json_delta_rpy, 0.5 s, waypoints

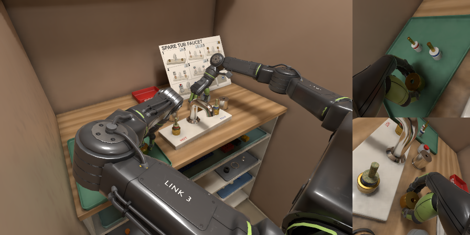R 613 -276 23, -1 0 -100, 26 97 -1, 35, tips 15 22 124, 24 71 125, 6 72 125, -10 43 56, -22 42 51. L 552 112 33, -1 1 -100, -62 -79 0, 35, tips 16 -22 124, 24 -73 125, 6 -70 124, -10 -42 56, -22 -41 51. Base. Camera 111 354 505, 60 -56 -57, -69 -72 -1

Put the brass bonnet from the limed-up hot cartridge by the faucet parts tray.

{"right": {"position": {"x": -0.7, "y": -0.2, "z": -5.9}, "rotation": {"roll": -0.1, "pitch": -0.2, "yaw": 0.0}, "grip": 0.21, "thumb": {"thumb_x": 0.9, "thumb_y": 21.2, "thumb_z": -5.3}, "index": {"index_x": -1.3, "index_y": -9.0, "index_z": -2.1}, "middle": {"middle_x": -0.1, "middle_y": -11.4, "middle_z": -3.9}, "ring": {"ring_x": -0.1, "ring_y": 0.2, "ring_z": -0.1}, "little": {"little_x": 0.6, "little_y": -0.5, "little_z": 0.5}}, "left": {"position": {"x": 0.0, "y": 0.2, "z": -7.2}, "rotation": {"roll": -0.1, "pitch": -0.1, "yaw": 0.1}, "grip": 0.21, "thumb": {"thumb_x": 1.0, "thumb_y": -22.0, "thumb_z": -5.0}, "index": {"index_x": -1.3, "index_y": 13.5, "index_z": -3.0}, "middle": {"middle_x": 0.0, "middle_y": 8.8, "middle_z": -2.8}, "ring": {"ring_x": -0.5, "ring_y": -0.6, "ring_z": -0.6}, "little": {"little_x": 0.3, "little_y": 0.0, "little_z": -0.1}}, "base": {"forward": 0.0, "left": 0.1, "turn_left": 0.0}}
